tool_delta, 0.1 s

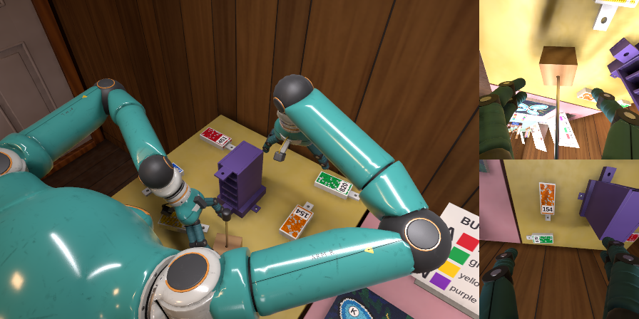R 135 562 559, 16 94 29, -88 1 47, 126, tips 0 -75 146, 12 74 147, -12 74 147. L -58 719 436, 51 85 -12, 22 1 98, 102, tips 0 60 146, 12 -59 146, -12 -59 146. Base. Camera 832, 0 72 69, 100 0 0

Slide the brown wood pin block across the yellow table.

R500500500 L499498506498499498501t500500500i500500500m500500500 B500500500
